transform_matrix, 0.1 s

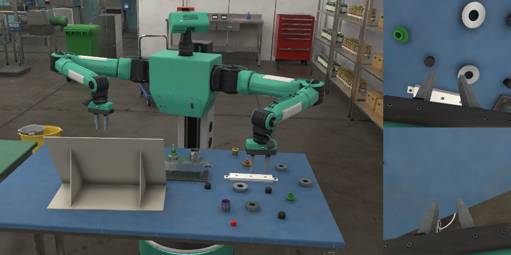R 422 -271 971, 0 1 -100, 0 -100 -1, 33. L 523 496 941, 0 -1 -100, 36 -93 1, 42. Base. Camera 1953 748 1634, -88 -33 -34, -36 93 2
right matrix: 1.000 0.000 0.002 0.422 0.000 -1.000 0.006 -0.271 0.002 -0.006 -1.000 0.971; gripper: 0.033
left matrix: 0.934 0.357 -0.001 0.523 0.357 -0.934 -0.009 0.496 -0.004 0.008 -1.000 0.941; gripper: 0.042
base: 0.000 0.000 0.000

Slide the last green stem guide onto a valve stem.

left matrix: 0.905 0.426 0.001 0.526 0.426 -0.905 0.000 0.549 0.001 0.000 -1.000 0.927
